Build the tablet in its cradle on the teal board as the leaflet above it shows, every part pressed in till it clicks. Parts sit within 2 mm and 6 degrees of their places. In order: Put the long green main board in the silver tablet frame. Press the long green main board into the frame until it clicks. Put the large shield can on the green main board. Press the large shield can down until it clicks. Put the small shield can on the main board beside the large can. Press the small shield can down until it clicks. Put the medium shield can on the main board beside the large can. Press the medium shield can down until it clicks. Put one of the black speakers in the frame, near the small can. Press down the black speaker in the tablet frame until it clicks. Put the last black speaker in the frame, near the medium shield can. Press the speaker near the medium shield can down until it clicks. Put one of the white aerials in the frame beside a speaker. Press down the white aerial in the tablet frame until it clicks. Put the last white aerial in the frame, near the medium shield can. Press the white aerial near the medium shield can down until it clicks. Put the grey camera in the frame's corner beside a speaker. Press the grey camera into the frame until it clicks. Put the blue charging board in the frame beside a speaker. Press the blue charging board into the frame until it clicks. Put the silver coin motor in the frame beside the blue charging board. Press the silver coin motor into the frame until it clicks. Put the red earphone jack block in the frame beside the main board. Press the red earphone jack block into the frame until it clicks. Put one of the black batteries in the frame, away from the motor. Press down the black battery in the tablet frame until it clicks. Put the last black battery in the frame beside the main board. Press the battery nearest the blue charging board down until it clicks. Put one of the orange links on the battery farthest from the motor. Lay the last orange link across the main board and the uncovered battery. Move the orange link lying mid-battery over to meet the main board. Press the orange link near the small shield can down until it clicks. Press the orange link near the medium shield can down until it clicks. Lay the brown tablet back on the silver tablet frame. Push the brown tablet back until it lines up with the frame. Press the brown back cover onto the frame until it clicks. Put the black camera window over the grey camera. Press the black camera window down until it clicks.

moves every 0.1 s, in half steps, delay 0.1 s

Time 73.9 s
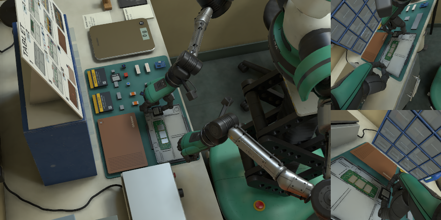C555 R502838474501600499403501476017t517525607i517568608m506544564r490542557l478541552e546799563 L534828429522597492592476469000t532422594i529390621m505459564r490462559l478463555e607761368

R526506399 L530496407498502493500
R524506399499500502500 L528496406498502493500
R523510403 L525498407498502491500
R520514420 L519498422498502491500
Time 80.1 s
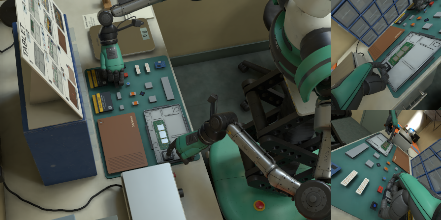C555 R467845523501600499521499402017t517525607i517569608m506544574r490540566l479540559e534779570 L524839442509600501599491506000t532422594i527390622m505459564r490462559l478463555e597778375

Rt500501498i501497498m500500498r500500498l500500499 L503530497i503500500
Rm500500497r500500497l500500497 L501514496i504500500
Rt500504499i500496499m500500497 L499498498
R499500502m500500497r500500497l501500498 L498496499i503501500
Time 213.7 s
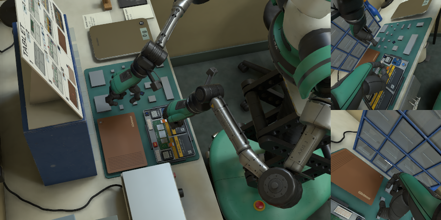C555 R474831486500600500403500476052t517506621i516591617m505555600r490543586l479537569e534781570 L519834468514599497595486472000t532422594i529390621m505459564r490462559l478463555e577784387

Ri505529490m500557501r496573511l488583509
Rt499489491m501525494r502547491l494562487
Rt500497495m501510495r503519491l499528482
Rl501509491
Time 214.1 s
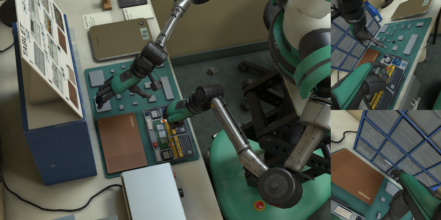C555 R474831486500600500403500476096t515464608i521629608m504626611r486626608l469619590e534781570 L519834468514599497595486472000t532422594i529390621m505459564r490462559l478463555e577784387

R500502485t500506506i500494505m500497504r501496504l503497504 L501508502500496500500
R500508456t500511509i500490508m500492507l502495505e488500459 L502520507499492502500
R498514431502500501500t500506506i500499500m500500499l501497503e485502436 L503524505499492502500
R498516418t500503502i500498501m500499500r500495504l500499501e488504422 L502522501
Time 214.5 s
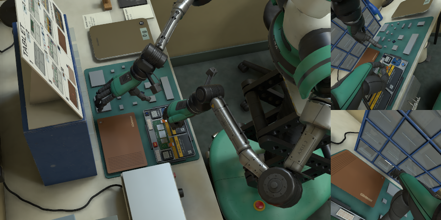C555 R474832478500600500403500475096t515472614i521622613m504624613r487624610l472617593e532781562 L520837469513599497596486476000t532422594i529390621m505459564r490462559l478463555e577786388

R499518415t500499500i500496503m500496504r500496503l500500501e494506417 L500514500
R497518412t500501500i500497503m500496504e499504415
R498520423499500504500t500502501i500497503m500495504e503502422
R500520440t500501500i500501500m500499500
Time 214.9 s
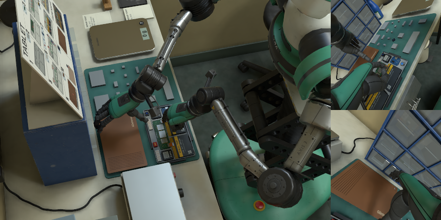C555 R473837460500600501403500476096t515473614i521620615m504621616r487620613l472616593e531782544 L520838469513599497596487476000t532422594i529390621m505459564r490462559l478463555e577787389

R500514463t500502501i500498501m500499500
Rm500499501
Ri500497502
Ri500500501
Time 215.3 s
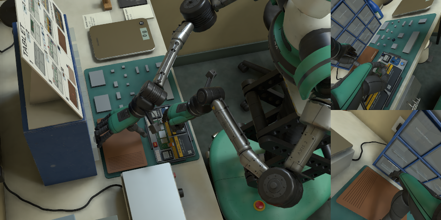C555 R473839455499600501403499476096t515475615i521619616m504620617r487620613l472616593e532782539 L520838469513599497596487476000t532422594i529390621m505459564r490462559l478463555e577786389

R500500500
R500510500 L501502498501502498500
R500526500 L499504496501508498500i500500501
R500532500 L497504495498512499500
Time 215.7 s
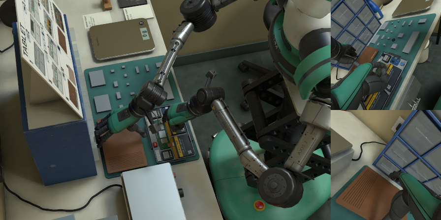C555 R473841455499600500403499476096t515475615i521619617m504619617r487620613l472616593e533783539 L520839468513599497596487474000t532422594i529390621m505459564r490462559l478463555e578786388

R498522499 L495504495498512499500
R500512500 L497504495499510498500
Li500501500
L500508500
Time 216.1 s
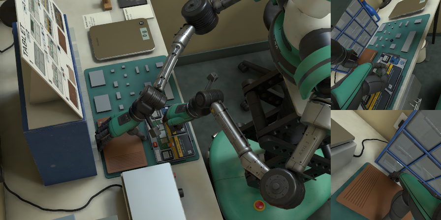C555 R473844455499600500403499476096t515475615i521619617m504620617r487620613l472616593e533784538 L519838468512599496594487468000t532422594i528390622m505459564r490462559l478463555e578785387

L500518500i501500500
L502526499
L503534497i502499499
L503536497i502498499
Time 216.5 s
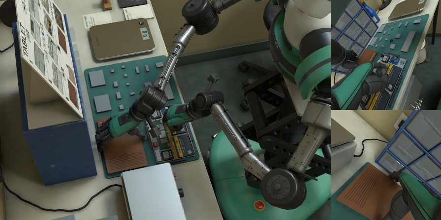C555 R473844455499600500403499476096t515475615i521619617m504620617r487620613l472616593e533784538 L519839468509600498594491467000t532422594i528391622m505459564r490462559l478463555e580785387

hold
L501522498
L498504499
L496494499i502500500
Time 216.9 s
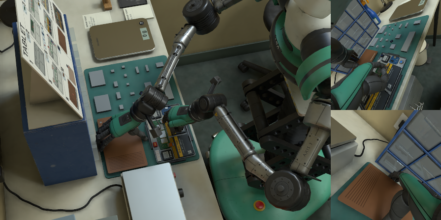C555 R473844455499600500403499475096t515475615i521619617m504620617r487620613l472616593e533784538 L519840467508600498594492468000t532422594i528389621m505459564r490462559l478463555e580786386

Rt501500501
Rt501500501
Li501500500
Rm499501500
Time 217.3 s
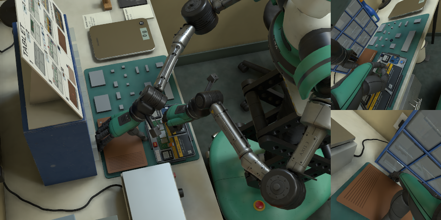C555 R473844455499600500403499475096t516474615i521619617m505619617r487620613l472616593e533784538 L519839467512599496594487468000t532422594i529389621m505459564r490462559l478463555e578785387

Rt500505502i500492504m499495503r500495503l500497503
R499502502t500506503 Li500501500
R499498502i500493504m500495503r500495503l500496503
R499496502t500504502i500499500m500494503r500496503l500495504 Li500502500
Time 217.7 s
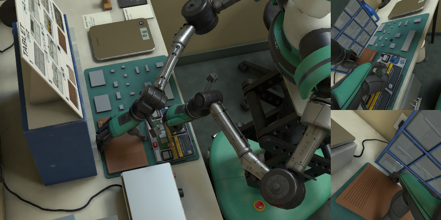C555 R473843455499600500403499475096t516476617i521614620m504617620r488615617l472612597e533784538 L519839467513599496594487468000t532422594i530389621m505459564r490462559l478463555e578785387

R499488502t500501500i500499500m500499500r500495504l500495504
R499474502t500503501i500497501m500498500
R500472500r500499500 Li499502501
R500484500t499504501i500496502m500499500r500498501l500498501 Li499501501
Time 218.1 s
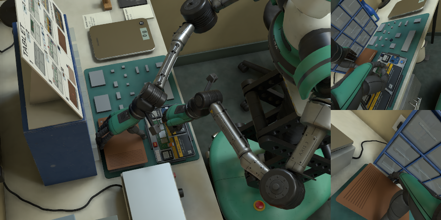C555 R473840455499600500403499476096t516477617i521614619m504615620r487613619l472608600e532783539 L519839467513599496594487468000t532422594i530389620m505459564r490462559l478463555e578785387

hold
Ri500495502r500498501 Li499503502
Rt498501500i500495502r500496501
L502494501
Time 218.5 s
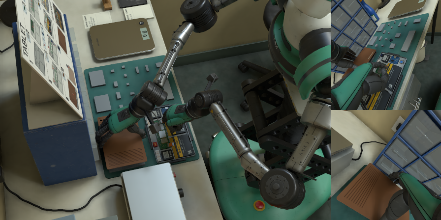C555 R473839455499600500403499476096t516479618i521615619m504615620r487614619l472606601e532783539 L519839467512599496594487468000t532422594i529390621m505459564r490462559l478463555e578785387

L502478501
Rm500498501r501499500 L506466487499500498500i500501500
L516464465499500496500i500499499
L527472441498500493500e533460457
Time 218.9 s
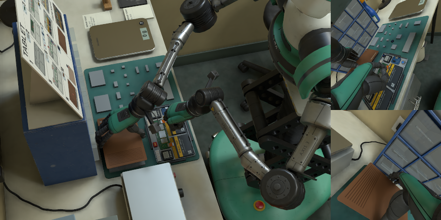C555 R473839455499600500403499476096t515479618i521615619m504615620r488612619l472606601e532783539 L521833464514599495593485468000t532422594i528392622m505459564r490462559l478463555e580782384

L533478426496500491500e545452450
Rr500501500 L533482418496500491500i500499500
L533486418498500491500
R519494505t501500500r499499500 L533490418498502491500
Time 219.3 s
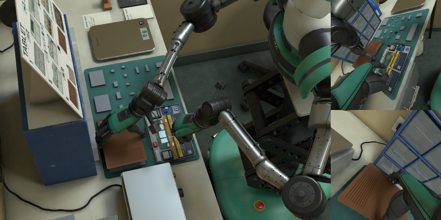C555 R473839455499600500403499476096t515479618i521615619m504615620r488613619l472606601e532783539 L528829447520598493592479468000t532422594i529390621m505459564r490462559l478463555e591772374

R551486512e499506535 L531492417496502491500
R580486520e503512551 L530494415496500491500
R599490525500500500500e508518552 L528494414496500491500
R607498527e513522549 L523496423496500491500
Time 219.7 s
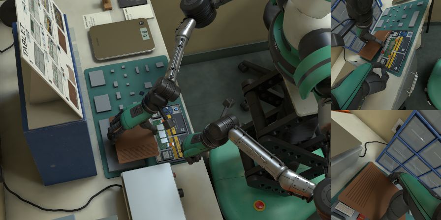C555 R488837459498600500403498476096t516479617i521614619m504614621r487611619l472606601e533785548 L534828429526596491591473468000t532422594i529390622m505459564r490462559l478463555e605760368

R609504526e516524542 L517498438498500491500
R597512523t498501500i500494502r500501500e516522531 L509500459498500493500
R574516518501500498500
R546516513t499503501i500498501l500500501
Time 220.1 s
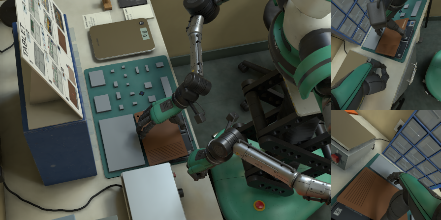C555 R508838463498600499403498476096t515479617i521609621m504613621r487612619l472606601e537790556 L537827420530595489589468468000t532422594i529390622m505459564r490462559l478463555e610755367

R521510506r500499500
Rt501503503i500501501m500496503r500495503l500496502 L500498500
Ri500499502l500495503
Rt500502502i500497502m500496503r500495502l500495503
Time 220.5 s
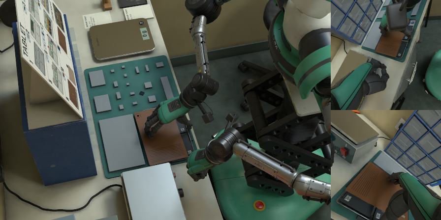C555 R510839464499600500403499476096t515483620i521610622m504610623r487608621l472600604e537791556 L537827420530595489589468468000t532422594i529390622m505459564r490462559l478463555e610756367

Rt500505503i500493503m500495502r500494501l500495502
Ri500494502m500494501r500495500l500496502
Rt500506502m500494501r500495500
Rt500506502i500497501r500495500l500498501
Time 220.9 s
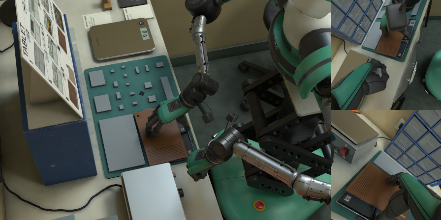C555 R510839464498600500403498476096t515489623i521603625m504606625r487601622l472596606e537791556 L537827420530595489589468468000t532422594i529390622m505459564r490462559l478463555e610756367

Ri500494500m500497501r500495500l500497501
Rt500505501m500493501r500495500l500497501
Rt500506501i500496500r500495500l500498501
Rt500505500i500495500r500495500l500494502
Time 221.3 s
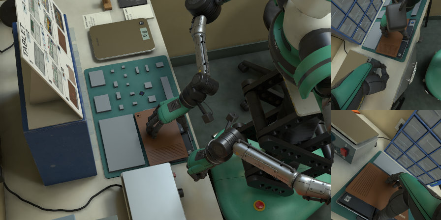C555 R510839464498600500403498476091t515494625i521597625m504603625r487595622l472593608e537791556 L537827420530595489589468468000t532422594i529390622m505459564r490462559l478463555e610756367

Rt500504500i500494500m500494500r500495500l500491502
Rt500503500r500495500
Rt500504500i500495500m500494500r500495500l500496500
Rt500504500i500494500m500494501r500495500l500497499
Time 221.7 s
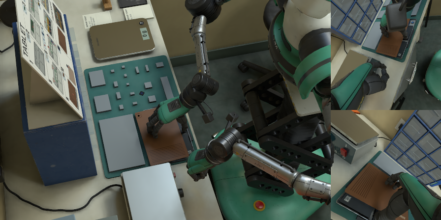C555 R510839464498600500403498476081t515499625i521591625m504599625r487589622l472584610e537791556 L537827420530595489589468468000t532422594i529390622m505459564r490462559l478463555e610756367

Rt500504500i500494500m500494501r500495500l500497500
Rt500504499i500494500m500494500r500495500l500496500
Rt500503500i500494500r500495500l500495500
R502502501t500494500i500511500m500499500r500512500l500513498
